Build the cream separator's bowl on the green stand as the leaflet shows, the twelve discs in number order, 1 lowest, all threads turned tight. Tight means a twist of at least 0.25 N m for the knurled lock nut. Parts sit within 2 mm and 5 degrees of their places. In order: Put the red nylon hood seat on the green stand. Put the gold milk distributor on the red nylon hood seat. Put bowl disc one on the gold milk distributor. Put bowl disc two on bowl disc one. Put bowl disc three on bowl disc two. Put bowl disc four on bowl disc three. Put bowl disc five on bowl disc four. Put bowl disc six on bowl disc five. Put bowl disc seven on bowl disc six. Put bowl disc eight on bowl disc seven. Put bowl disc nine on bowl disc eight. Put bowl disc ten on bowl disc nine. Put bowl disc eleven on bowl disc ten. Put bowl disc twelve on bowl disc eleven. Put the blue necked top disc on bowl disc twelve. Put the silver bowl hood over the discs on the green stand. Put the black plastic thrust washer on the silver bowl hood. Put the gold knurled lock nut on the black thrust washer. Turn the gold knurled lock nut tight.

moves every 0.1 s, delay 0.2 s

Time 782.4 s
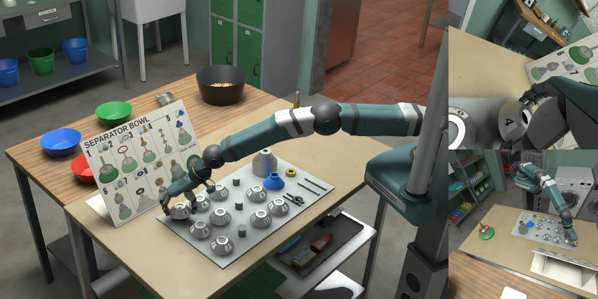C533 R462778580499600500400499502069t515504624i524587625m507588625e574692582

R522476529500504500500
R528480538500506500500
R531483541500506499500
R532485542500507499500
R531485543500507499500
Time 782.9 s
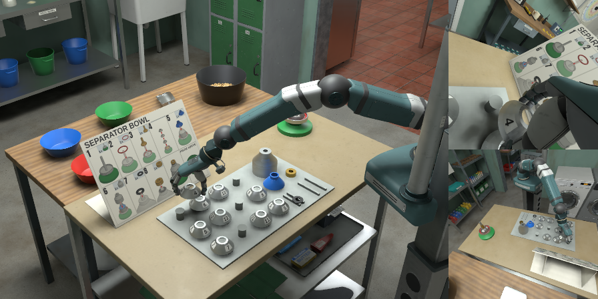C533 R472765593498600500400498509069t515504624i524587625m507588625e578672586

R531485543500507499500
R531485543501507500500
R532485543501507500500
R532485543500507499500
R531485543500508499500
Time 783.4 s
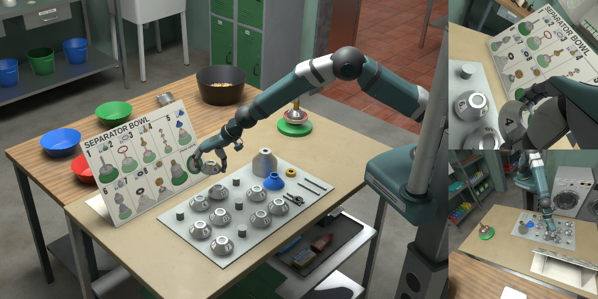C533 R491756617498600501403498523069t515504624i524587625m507588625e590652597

R531486543500508499500
R532486543500508499500
R532486543500508500500
R532487544500509500500
R532488544500509500500
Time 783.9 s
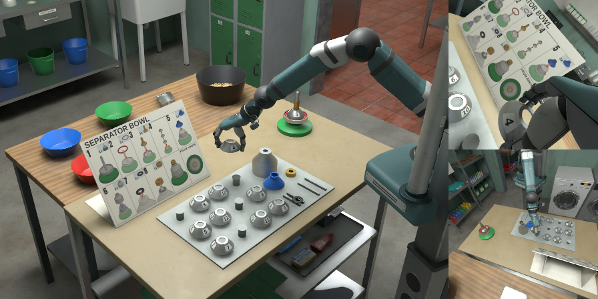C533 R506750637499600501407499536069t515504624i524587625m507588625e598644603

R532489544500509499500
R532489544501509499500
R533491544501509500500
R533491544501509500500
R533493544500509499500
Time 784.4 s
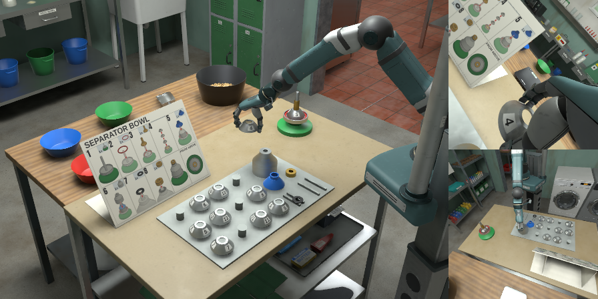C533 R524743662499600502415498553069t515504624i524587625m507588625e610637611

R533493545500509499500
R533494545500510500500
R534495544500510500500
R534496544501509500500
R534497545501509500500
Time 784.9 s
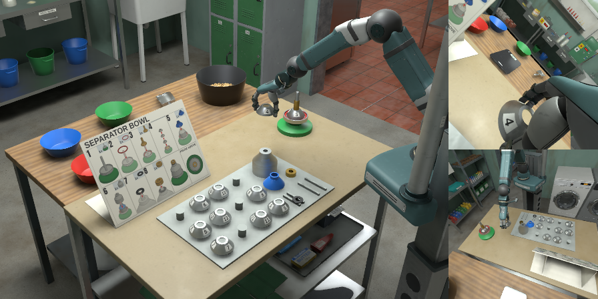C533 R542740685500600502426499567069t515504624i524587625m507588625e617635618

R533498545500509499500
R534499544500509499500
R534501544501509500500
R534503544501509500500
R533503544501508500500
